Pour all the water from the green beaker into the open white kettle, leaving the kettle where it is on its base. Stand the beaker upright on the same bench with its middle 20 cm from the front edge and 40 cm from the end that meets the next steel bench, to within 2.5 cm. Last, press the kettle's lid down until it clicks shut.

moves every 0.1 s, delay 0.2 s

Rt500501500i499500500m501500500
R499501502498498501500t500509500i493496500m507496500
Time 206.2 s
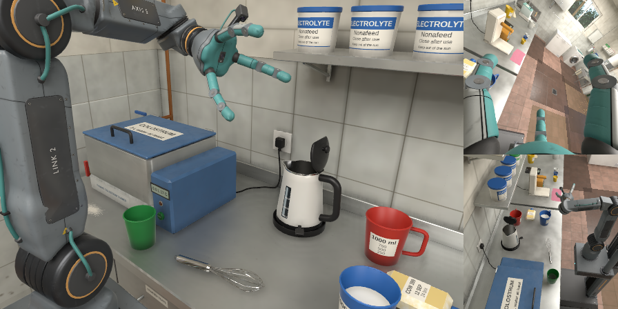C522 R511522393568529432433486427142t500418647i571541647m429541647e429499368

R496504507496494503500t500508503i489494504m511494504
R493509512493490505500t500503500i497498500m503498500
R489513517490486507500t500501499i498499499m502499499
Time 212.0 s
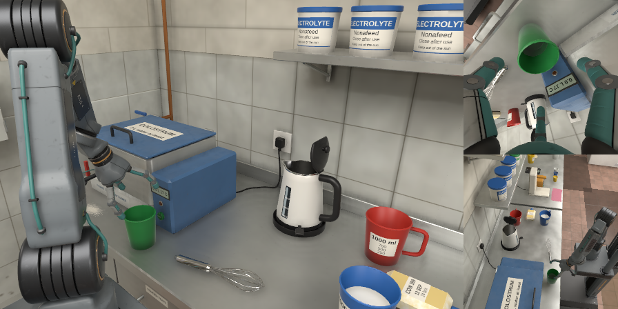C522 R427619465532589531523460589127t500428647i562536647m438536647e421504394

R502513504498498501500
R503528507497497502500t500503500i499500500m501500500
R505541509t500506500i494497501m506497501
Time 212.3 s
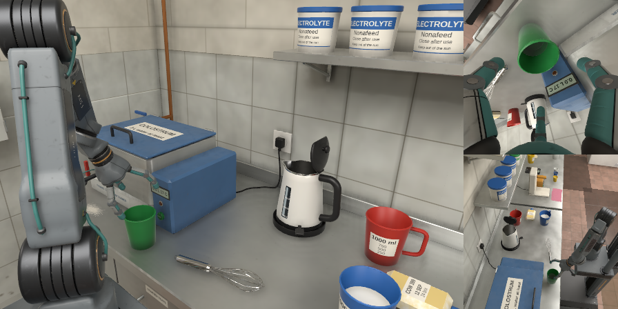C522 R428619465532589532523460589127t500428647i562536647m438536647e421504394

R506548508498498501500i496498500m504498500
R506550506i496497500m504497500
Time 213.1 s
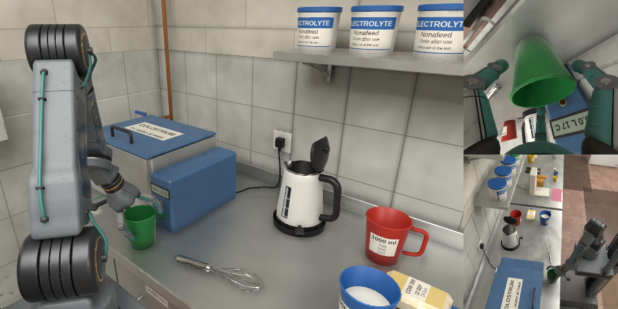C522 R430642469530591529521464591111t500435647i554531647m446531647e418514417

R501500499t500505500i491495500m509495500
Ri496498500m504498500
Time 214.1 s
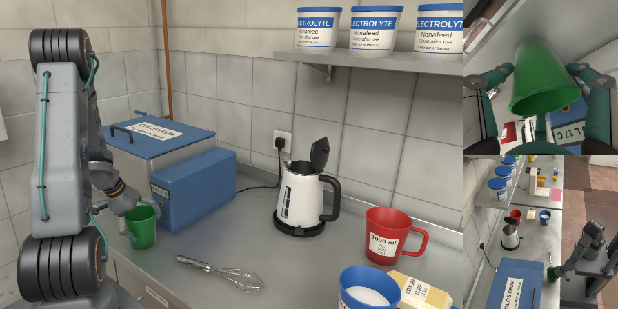C522 R430645469530591530521464591092t500444647i547527647m455526647e417516419

Ri483490498m516491498
hold
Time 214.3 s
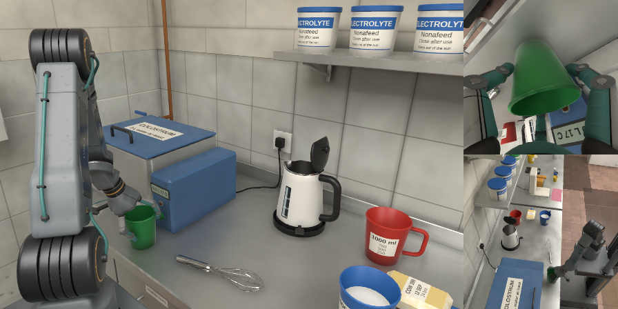C522 R430645469530591529521464591089t500445647i545526646m456525646e417516419

hold
R500494500500501500500
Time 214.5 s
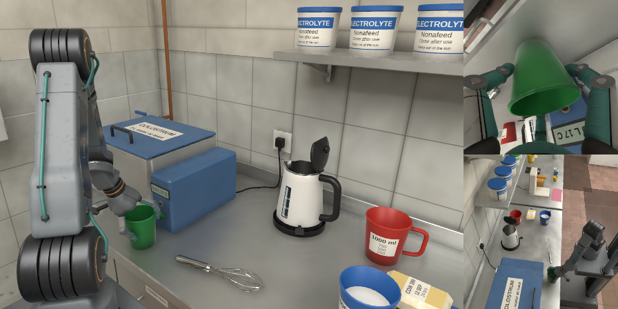C522 R430645469530591529521464591088t500445646i544525646m457525646e417516419

R500487501500502500500
R503475497500504501500
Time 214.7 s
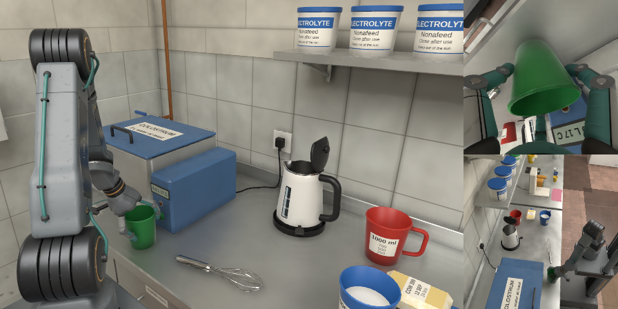C522 R430645469530591529521464591088t500445646i544525646m457525646e417516419

R507464490500505501500
R516453479499506503500
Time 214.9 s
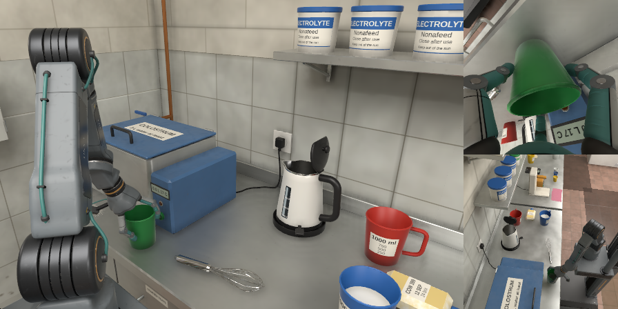C522 R430644469530591529522464591087t500445646i545525646m457525646e417515419

R524448470499507504500
R534446466500507505500
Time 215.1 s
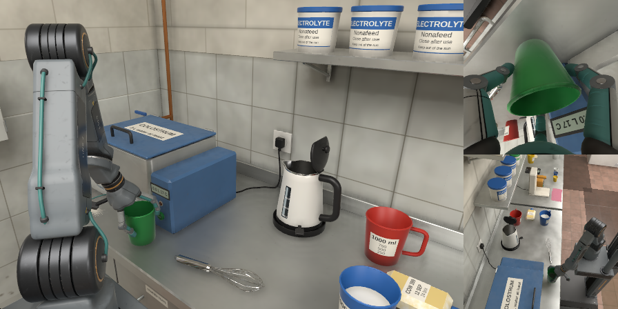C522 R431639468531591528524464590087t500445646i545525646m457525646e419513414

R541448466501507506500
R549451474503507506500
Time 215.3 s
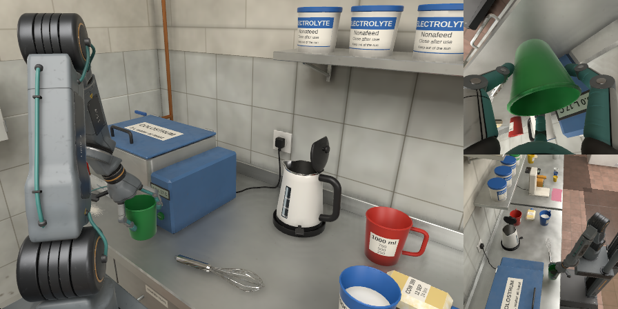C522 R434632464530592527528465589087t500445646i545525646m457524646e422508405

R555454485504507506500
R560460501506508505500
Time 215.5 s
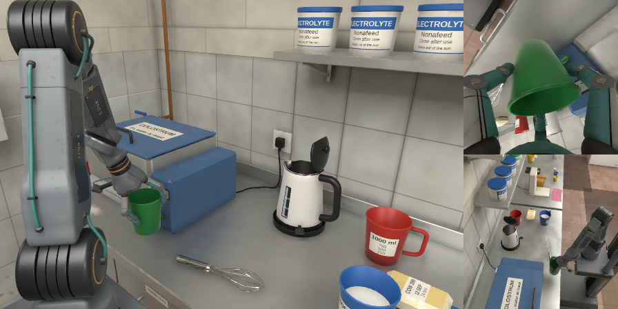C522 R439623459528592526532465588087t500445646i545525646m457524646e426504394

R562466516506508504500
R563472527507507503500
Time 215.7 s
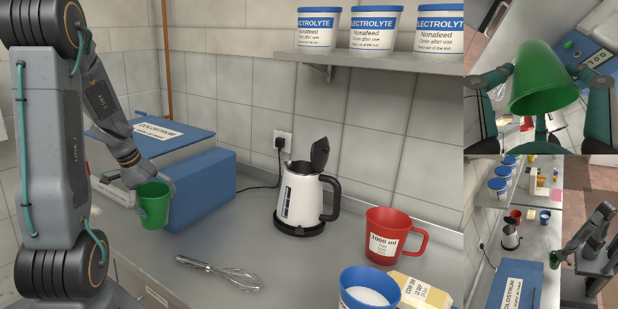C522 R447616456526593527537465586087t500445646i545525646m457524646e429501385

R563475534507507502500
R563479538507506502500
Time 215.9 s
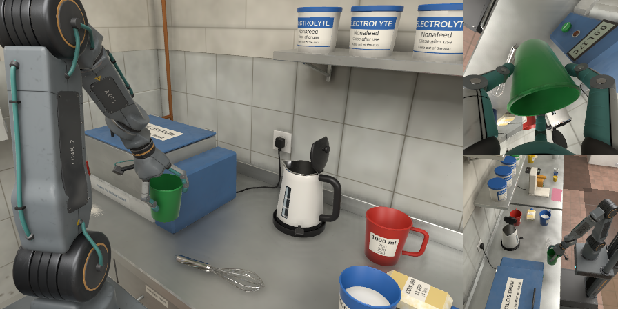C522 R457611457524593529542463583087t500445646i544525646m457524646e431501381

R562481540507506502500
R561484542508505502500
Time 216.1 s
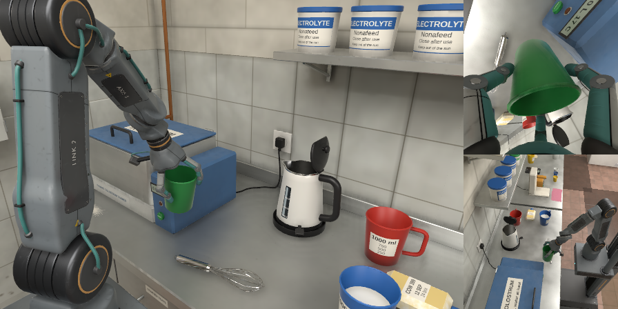C522 R464608461524592531545462581087t500445646i544525646m457524646e433501383

R560485543509505502500
R560487544509505503500
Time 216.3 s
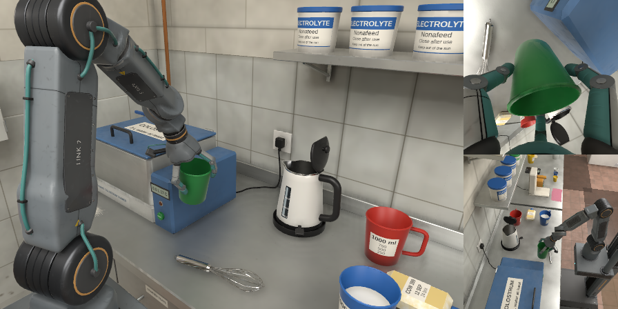C522 R476604469523591534549459577087t500445646i544525646m457524646e437502387

R560488544510505503500
R561489544511504503500
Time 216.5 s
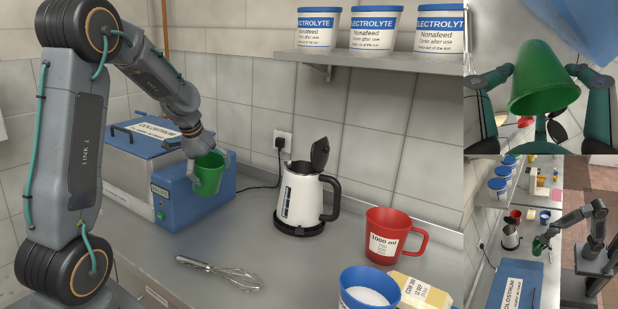C522 R485601476523590537551457574087t500445646i544525646m457524646e441504392

R561490543511504503500
R561491542512504504500
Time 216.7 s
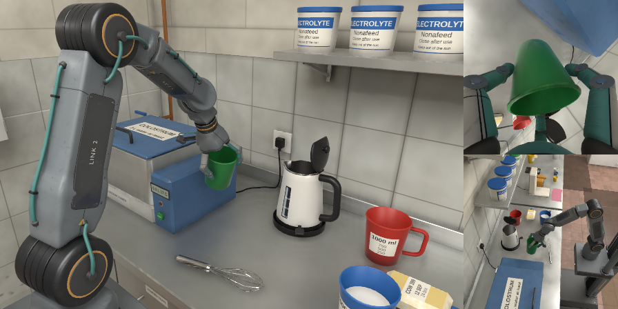C522 R494600483522589540554454571087t500445646i544525646m457524646e446506398

R561492542513503504500
R558494539514503504500
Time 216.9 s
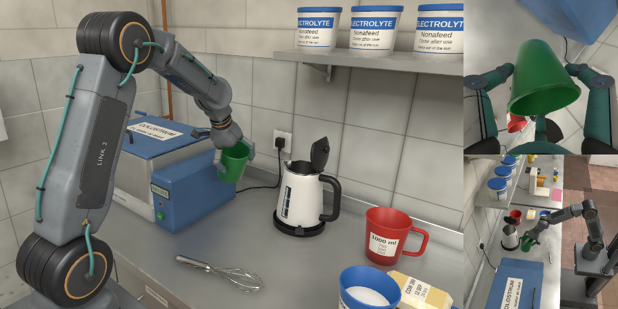C522 R504598490522587545557452567087t500445646i544525646m457524646e452509402

R554495534514503504500
R545496527512503503500
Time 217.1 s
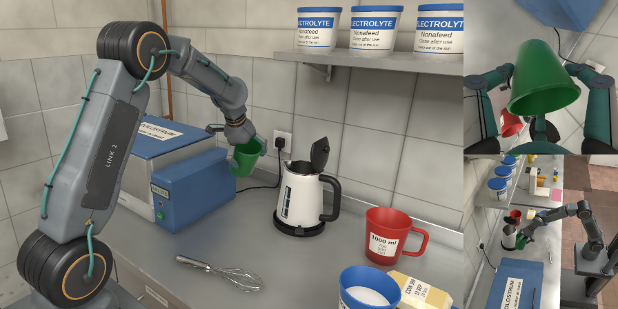C522 R513597497520585549559449563087t500445646i544525646m457524646e458513407

R535497521510502503500
R521498513
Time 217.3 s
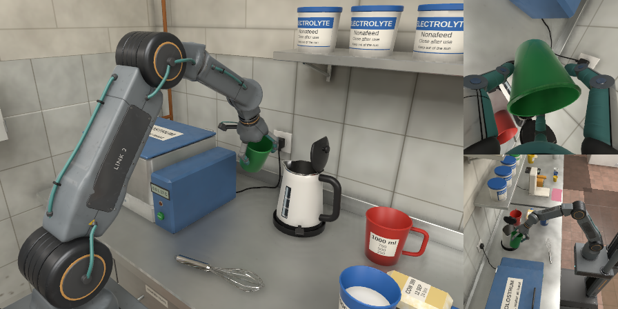C522 R522596503519581555561446558087t500445646i544525646m457524646e464518411

R511498506504501501500
hold
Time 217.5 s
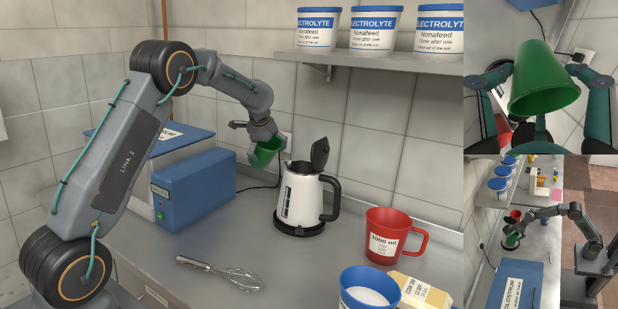C522 R529596507518579559563444554087t500445646i544525646m457524646e468521413

hold
R499499499
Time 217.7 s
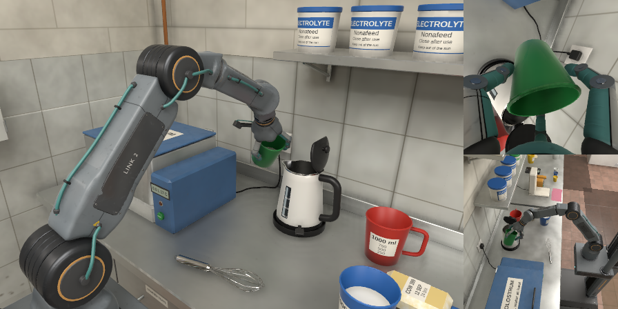C522 R531596509518577561564444552087t500445646i544525646m457524646e470523414

hold
R501499500501500500500
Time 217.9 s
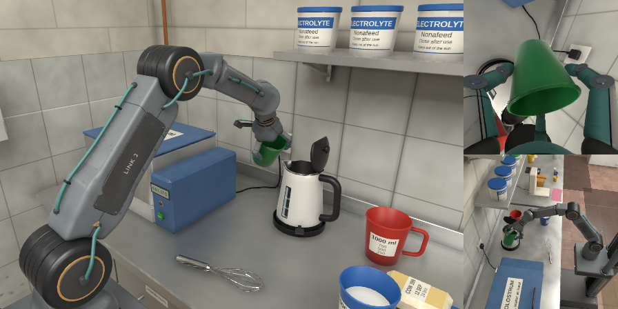C522 R531596509518577561564443552087t500445646i544525646m457524646e470523414

R510498505504501501500
R522499511507501502500
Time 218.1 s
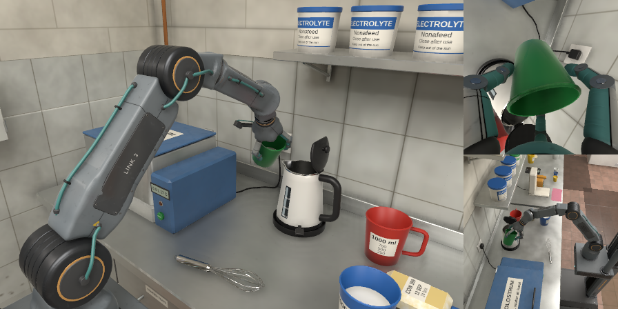C522 R531596509518577561564443552087t500445646i544525646m457524646e470523414

R537500518513503504500
R548501522518504506500
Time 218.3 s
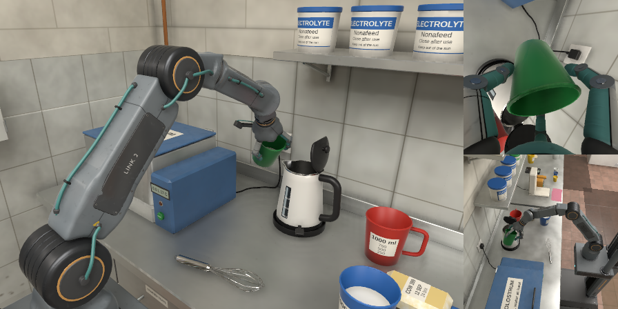C522 R532596510518576562564443551087t500445646i544525646m457524646e471523415

R549503521522504506500
R543503517523504504500
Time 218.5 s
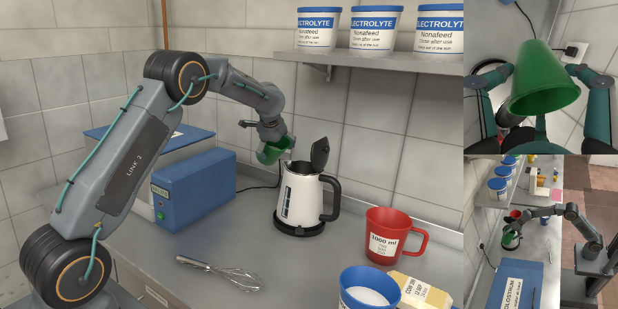C522 R536596512518573566566442548087t500445646i544525646m457524646e474526416

R530503510521505501500
R518502503518505499500
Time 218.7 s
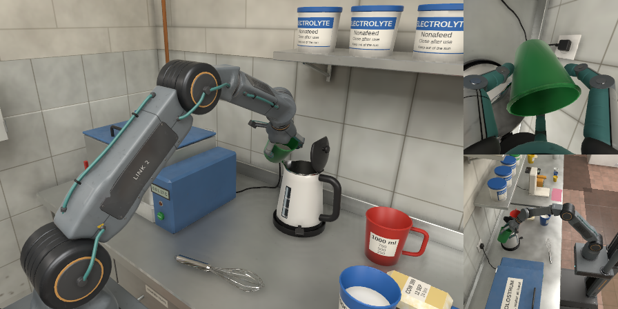C522 R544597516516567572569440540087t500445646i544525646m457524646e480532418

R507501499515505499500
R503501497512505499500
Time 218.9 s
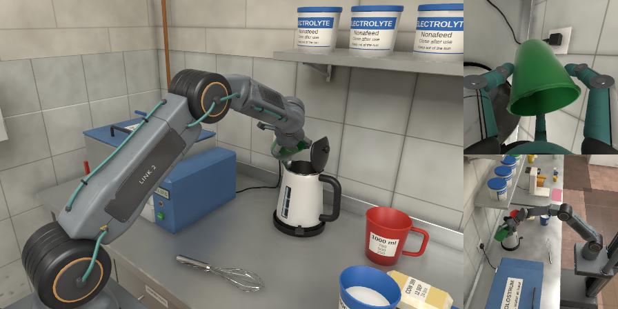C522 R550597519517558579571437531087t500445646i544525646m457524646e484536418

R502500497511505500500
R502498497510505501500
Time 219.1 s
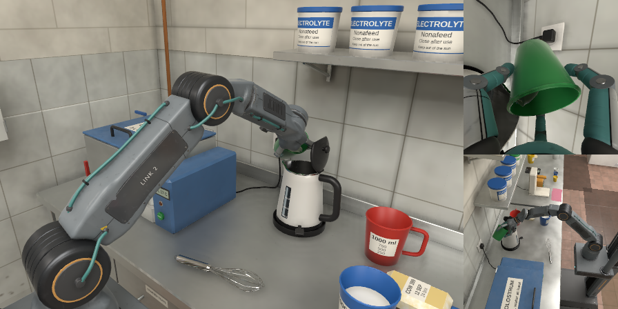C522 R552598519519551584571434524087t500445646i544525646m457524646e485536418

R503497497511505501500
R503497497511505501500
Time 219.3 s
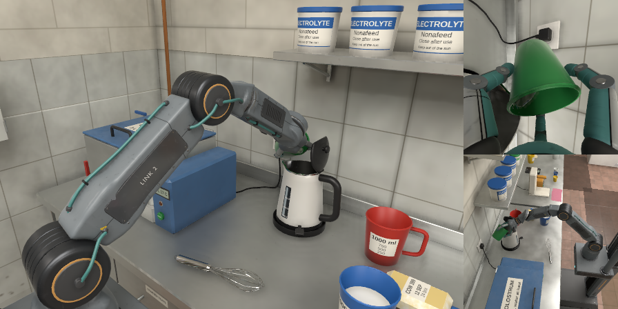C522 R552598519522546586572433518087t500445646i544525646m457524646e485536417

R502498497510505501500
R502498497510505501500
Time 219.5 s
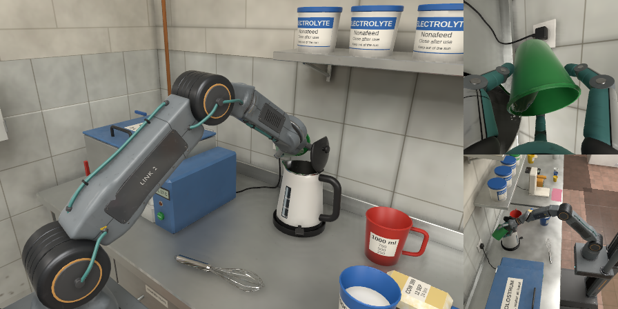C522 R553598519524542588573432513087t500445646i544525646m457524646e485536417

R501498496510505501500
R501499495510505501500
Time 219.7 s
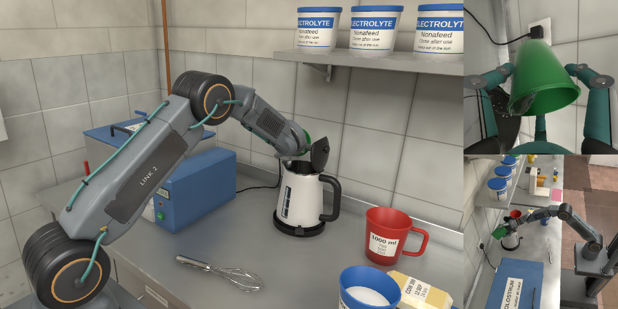C522 R553597519525538589573432508087t500445646i544525646m457524646e485536417

R501499495510505501500
R501499495510505501500
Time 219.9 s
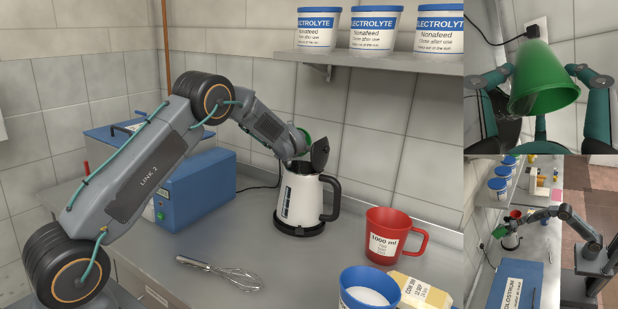C522 R554597518528532590574433501087t500445646i544525646m457524646e486536417

R501498495510505501500
R501498495510505501500
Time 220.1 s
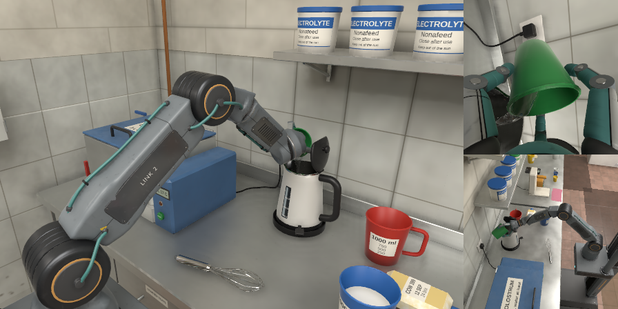C522 R554597518530528591574433496087t500445646i544525646m457524646e486536417

R501497495510504500500
R501497495510504500500
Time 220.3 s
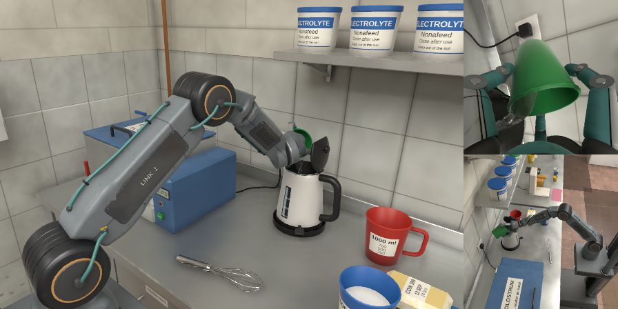C522 R554597517532524592574434492087t500445646i544525646m457524646e486537417

R501497496510503500500
R502497496510503500500
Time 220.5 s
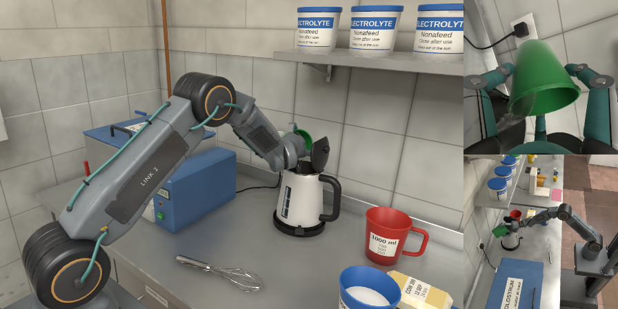C522 R555597517535519592574435485087t500445646i544525646m457524646e486537418

R502497496510503500500
R501497496510503500500
